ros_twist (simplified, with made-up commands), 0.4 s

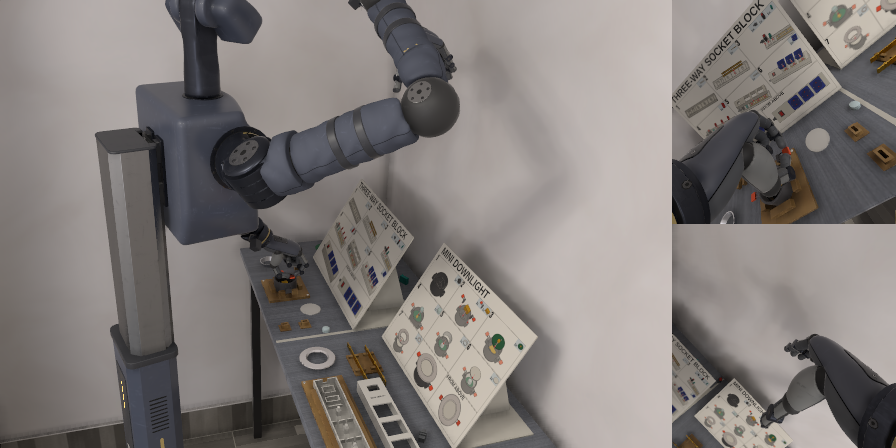R 475 -145 696, 15 1 -99, 99 6 15, 96, tips 15 -12 123, 21 106 124, 4 106 125, -13 107 122, -28 104 102. L 345 173 86, 15 -5 -99, -94 29 -16, 3, tips 18 -33 107, 18 -58 108, 7 -45 63, -10 -42 56, -22 -42 51. Base. Camera -387 -1243 1006, 47 77 -43, 86 -51 4

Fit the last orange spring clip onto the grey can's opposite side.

right_twist: {linear: {x: 0.000, y: 0.000, z: 0.000}, angular: {x: 0.00, y: 0.00, z: 0.00}}
right_gripper: {position: 0.096}
right_thumb: {thumb_x: 0.000, thumb_y: 0.000, thumb_z: 0.000}
right_index: {index_x: 0.000, index_y: 0.000, index_z: 0.000}
right_middle: {middle_x: 0.000, middle_y: 0.000, middle_z: 0.000}
right_ring: {ring_x: 0.000, ring_y: 0.000, ring_z: 0.000}
right_little: {little_x: 0.000, little_y: 0.000, little_z: 0.000}
left_twist: {linear: {x: 0.040, y: 0.112, z: 0.014}, angular: {x: 0.00, y: -0.04, z: 0.10}}
left_gripper: {position: 0.000}
left_thumb: {thumb_x: -0.003, thumb_y: 0.000, thumb_z: 0.000}
left_index: {index_x: 0.000, index_y: 0.000, index_z: 0.000}
left_middle: {middle_x: 0.000, middle_y: 0.000, middle_z: 0.000}
left_ring: {ring_x: -0.001, ring_y: -0.003, ring_z: 0.000}
left_little: {little_x: 0.000, little_y: 0.000, little_z: 0.000}
cmd_vel: {linear: {x: 0.000, y: 0.000}, angular: {z: 0.000}}
